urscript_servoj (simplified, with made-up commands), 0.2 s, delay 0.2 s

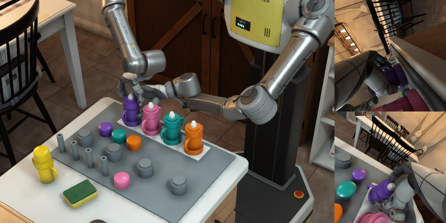R joints 91 50 -102 97 -96 97 -21, 553 -245 116, 0 1 -100, -8 -100 -1, 66, tips 12 10 134, 25 92 136, 7 92 136, -11 43 71. L joints 63 9 -102 90 -29 -55 30, 550 -246 54, 94 -11 -33, 12 99 0, 50, tips 13 -17 134, 26 -82 135, 7 -83 135, -10 -83 131. Torso joints 829. Base. Camera 1700 908 1366, -59 -51 -63, -63 77 -3
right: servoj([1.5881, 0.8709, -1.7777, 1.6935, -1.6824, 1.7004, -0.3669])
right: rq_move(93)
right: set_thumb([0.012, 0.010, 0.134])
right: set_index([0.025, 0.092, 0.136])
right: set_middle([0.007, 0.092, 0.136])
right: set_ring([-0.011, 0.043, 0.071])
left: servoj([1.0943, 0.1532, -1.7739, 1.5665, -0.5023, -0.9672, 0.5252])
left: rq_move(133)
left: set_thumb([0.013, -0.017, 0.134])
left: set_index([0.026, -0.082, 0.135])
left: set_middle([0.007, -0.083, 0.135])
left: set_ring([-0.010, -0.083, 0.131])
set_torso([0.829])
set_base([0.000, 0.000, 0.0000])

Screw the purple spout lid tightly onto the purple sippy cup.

right: servoj([1.6601, 1.0295, -1.8512, 2.0229, -2.1045, 1.3919, -0.9393])
right: rq_move(94)
right: set_middle([0.007, 0.092, 0.135])
right: set_ring([-0.011, 0.043, 0.070])
left: servoj([1.0949, 0.1524, -1.7743, 1.5649, -0.5020, -0.9669, 0.5247])
left: rq_move(170)
left: set_thumb([0.021, -0.072, 0.111])
left: set_index([0.022, -0.050, 0.125])
left: set_middle([0.006, -0.065, 0.130])
left: set_ring([-0.010, -0.075, 0.130])
set_base([0.000, 0.000, 0.0003])
